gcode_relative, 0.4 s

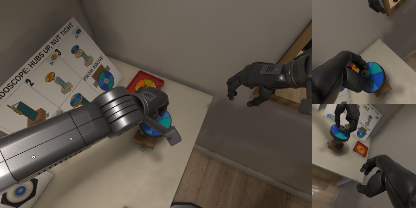R 416 -267 242, 0 0 -100, 83 55 0, 33, tips 15 23 124, 23 71 126, 6 70 125, -10 40 66, -22 39 60. L 473 -33 204, 0 0 -100, -62 78 0, 26, tips 16 -26 124, 24 -68 126, 6 -68 126, -10 -41 63, -22 -41 57. Base. Camera 256 49 691, 46 -18 -87, -37 -93 -1

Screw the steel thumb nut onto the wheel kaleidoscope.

T1 G91 G1 X0.1 Y0.3 Z0.0 A0.0 B0.0 C0.0 S32.7
T2 G91 G1 X0.2 Y-0.5 Z-0.4 A0.0 B0.0 C39.4 S26.7
T2 M100 (ring) 0.0 -0.1 2.5
